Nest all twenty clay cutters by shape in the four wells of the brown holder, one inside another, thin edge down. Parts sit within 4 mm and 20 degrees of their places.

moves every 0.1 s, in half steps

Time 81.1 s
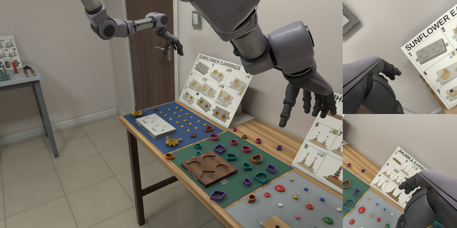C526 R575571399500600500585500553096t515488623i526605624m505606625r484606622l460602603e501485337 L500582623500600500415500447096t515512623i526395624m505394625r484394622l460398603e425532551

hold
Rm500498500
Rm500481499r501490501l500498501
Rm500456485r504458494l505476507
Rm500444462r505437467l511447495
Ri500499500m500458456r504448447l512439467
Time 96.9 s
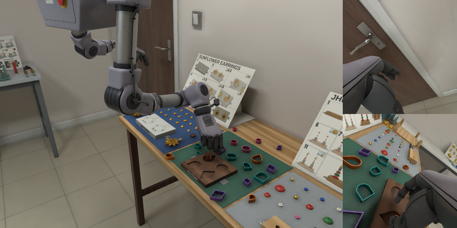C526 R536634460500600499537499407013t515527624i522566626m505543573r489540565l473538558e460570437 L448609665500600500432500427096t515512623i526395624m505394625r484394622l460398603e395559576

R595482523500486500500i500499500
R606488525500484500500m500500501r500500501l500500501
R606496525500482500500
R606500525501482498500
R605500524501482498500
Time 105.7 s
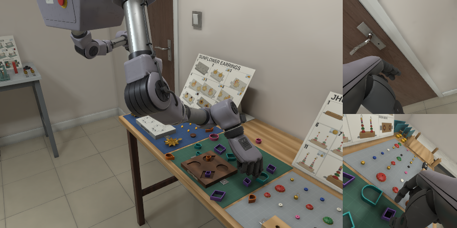C526 R558637426500600500558500419016t515525624i522568626m505543574r489540566l473538559e482555403 L448609665500600500432500427096t515512623i526395624m505394625r484394622l460398603e395559576

hold
hold
R498514499499498502500
R498528499
R499530502
R499524502
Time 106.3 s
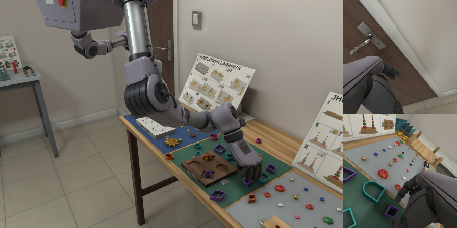C526 R558641426500600500559500419016t515525624i522568626m505543574r489540566l473538559e481558406 L448609665500600500432500427096t515512623i526395624m505394625r484394622l460398603e395559576

R500516500
R501510498t501502500i500498500
Rt501505500i500495500
Rt500505500
Rt500505500i500495500
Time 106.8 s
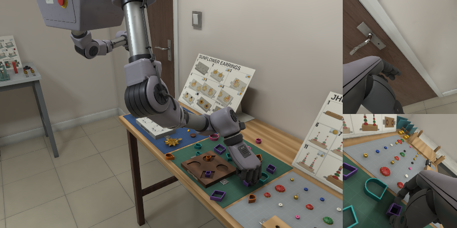C526 R558644426500600500559500419010t515529624i522565626m505543574r489540566l473538559e481559408 L448609665500600500432500427096t515512623i526395624m505394625r484394622l460398603e395559576

Rt500504500i500495500
Rt500501499i500497499
R500498500t501503499i500496499m500500498r500500498l500500499
R500484500t501506499i500495499m500500497r500500497l500500498
R499468502500502500500m500500497
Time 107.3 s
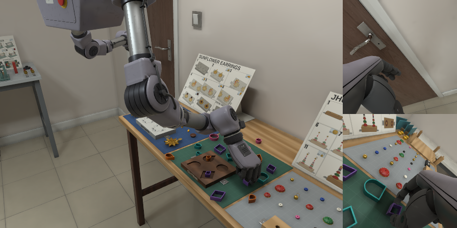C526 R558643426500600500559500419008t515530624i522563626m505543572r489540564l473538558e481558407 L448609665500600500432500427096t515512623i526395624m505394625r484394622l460398603e395559576

R490460502500508500500m500500497r500501498l500501498
R476464507500518500500
R453470513500536500500
R434476521500554500500
R420486525500564500500
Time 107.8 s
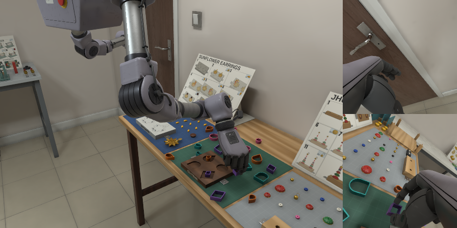C526 R547633429500600500530500405008t515531625i522563626m505543570r489541562l473539556e478558405 L448609665500600500432500427096t515512623i526395624m505394625r484394622l460398603e395559576

R416492527500568500500
R417498525500566500500
R420502525500566503500
R438504519500550503500
R457502514499534502500
